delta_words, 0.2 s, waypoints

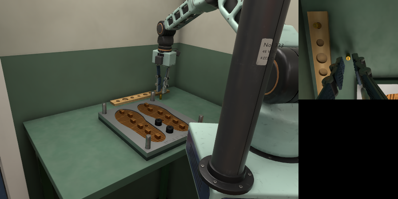R 81 375 1026, 0 100 1, 80 0 -60, 21. Base. Camera 1284, 2 39 92, 100 -5 0

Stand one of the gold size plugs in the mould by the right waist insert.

R left 1 down 7 tipaway 0
